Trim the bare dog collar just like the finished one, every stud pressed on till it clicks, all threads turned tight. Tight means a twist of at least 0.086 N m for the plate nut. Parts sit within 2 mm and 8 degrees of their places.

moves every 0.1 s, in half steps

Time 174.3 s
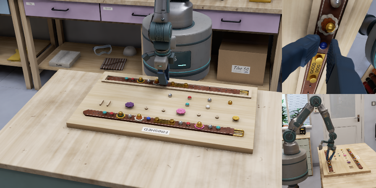C531 R519707633507597525526474593017e523558652

R495490483
R495500481
R497510488
R499518498
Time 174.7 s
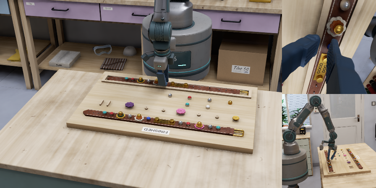C531 R518708629506597522526477594017e523557652

R502524506
R502534508
R502534508
hold
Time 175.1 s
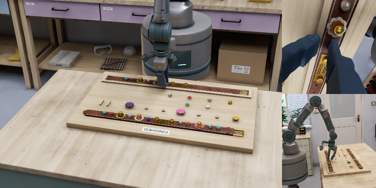C531 R518708629507597522526477594017e522558651

R502534508
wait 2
R502514506
R502494501
R504482499
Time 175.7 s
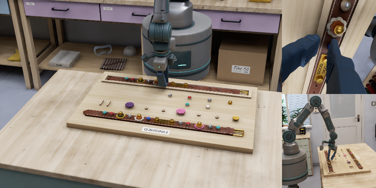C531 R518708629507597523526476594017e523558651

R505472495498500501503
R508470483498494501500
R512476468502488499500
R518484452506480500500
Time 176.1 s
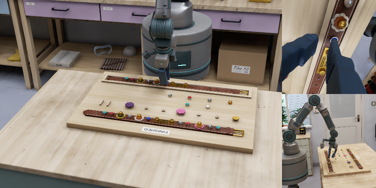C531 R519703625506597523523477595020e525556653

R521492442508476500500
R521498443506474501500
R519504449506472499500
R514508462508472499500
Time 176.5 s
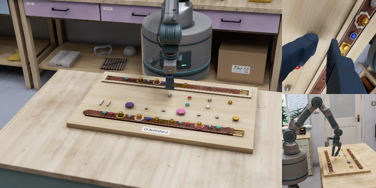C531 R523703614501596529506471596020e529561647

R511510473508474500500
R506508484506478500500
R504506492502484498500
R502502496500490498500
